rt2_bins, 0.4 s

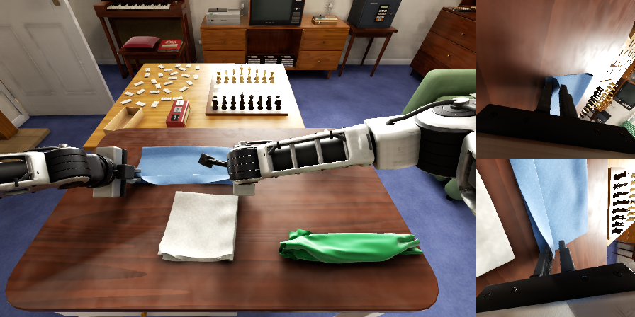R 504 -13 822, 59 0 -81, 81 0 59, 15. L 497 279 823, 59 -11 -80, 81 4 59, 15. Base. Head 0 46. Camera 120 0 1276, 70 0 -72, 0 -100 0

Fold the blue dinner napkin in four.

0 117 128 129 128 128 128 221 120 128 129 128 128 128 220 128 128 128 128 128
